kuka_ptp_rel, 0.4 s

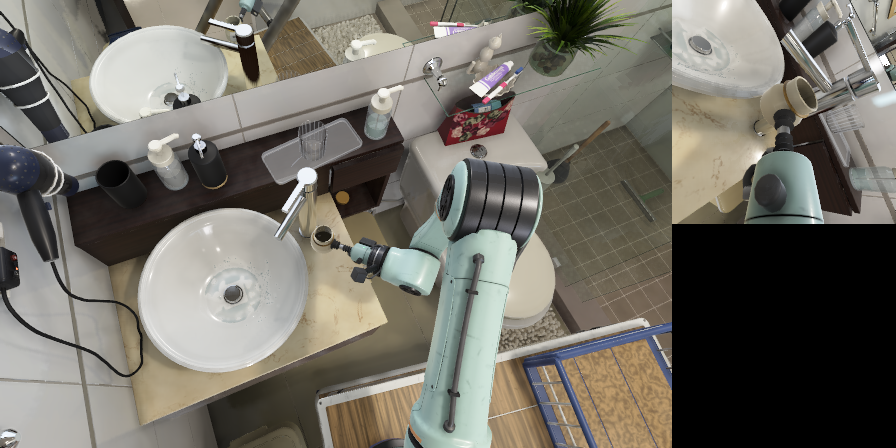R joints 112 59 -2 114 103 74 -54, 263 -539 219, 75 -60 -28, -11 -52 85, 0. Camera 375 -238 1070, -14 -37 -92, -97 23 5

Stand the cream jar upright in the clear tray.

PTP_REL {A1 2.42, A2 0.00, A3 -0.23, A4 -10.43, A5 2.17, A6 -3.71, A7 11.11}
